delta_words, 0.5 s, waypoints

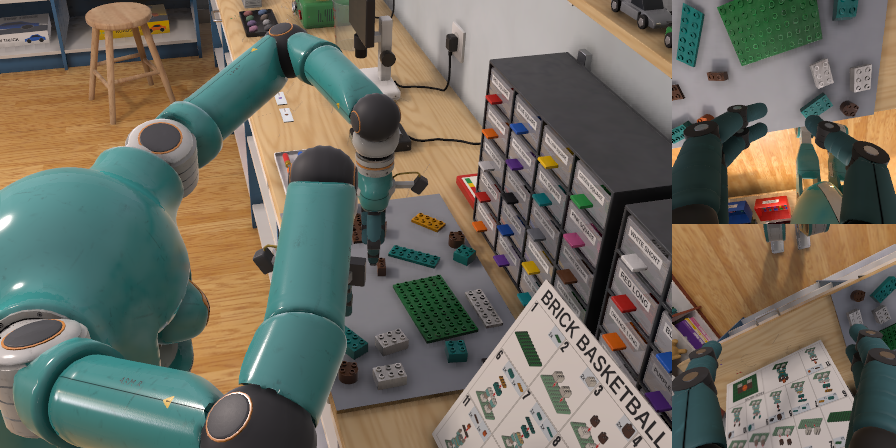R -16 678 729, 0 100 1, 18 -1 98, 126, tips 0 -75 146, 12 74 147, -12 74 147. L 56 789 1086, 0 100 0, -4 0 -100, 38, tips 0 30 145, 12 -25 146, -12 -25 146. Base. Camera 955, 0 57 82, 100 1 0

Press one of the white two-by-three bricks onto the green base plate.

R right 0 L right 35 down 79 near 73 ccw 26 open 3t500499501i500496501m500496501
